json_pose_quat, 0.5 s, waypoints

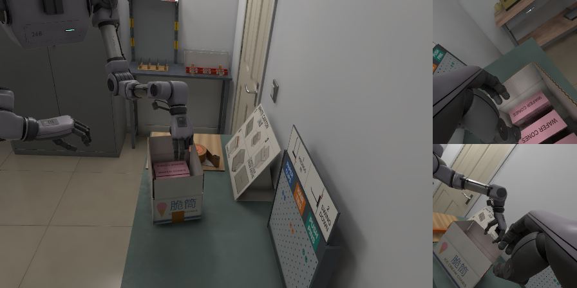R 561 -153 1232, 5 49 -87, 10 86 50, 22, tips 15 28 125, 22 65 125, 5 66 125, -12 66 122, -32 67 109. L 616 177 1099, 0 1 -100, -89 46 1, 50, tips 16 -14 125, 23 -79 125, 5 -79 125, -11 -41 64, -27 -37 58. Base. Camera 1431 -469 1803, -58 61 -53, 68 73 8
{"right": {"position": [0.561, -0.153, 1.232], "rotation": [0.013, 0.056, 0.965, 0.257], "gripper": 0.022, "thumb": [0.015, 0.028, 0.125], "index": [0.022, 0.065, 0.125], "middle": [0.005, 0.066, 0.125], "ring": [-0.012, 0.066, 0.122], "little": [-0.032, 0.067, 0.109]}, "left": {"position": [0.616, 0.177, 1.099], "rotation": [0.004, -0.518, 0.855, 0.006], "gripper": 0.050, "thumb": [0.016, -0.014, 0.125], "index": [0.023, -0.079, 0.125], "middle": [0.005, -0.079, 0.125], "ring": [-0.011, -0.041, 0.064], "little": [-0.027, -0.037, 0.058]}, "base": [0.000, 0.000, 0.000]}

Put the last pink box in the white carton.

{"right": {"gripper": 0.023, "thumb": [0.015, 0.029, 0.125]}, "left": {"position": [0.540, 0.218, 1.174], "rotation": [-0.017, -0.504, 0.863, 0.038], "thumb": [0.015, -0.014, 0.125], "ring": [-0.011, -0.040, 0.065], "little": [-0.027, -0.038, 0.059]}}
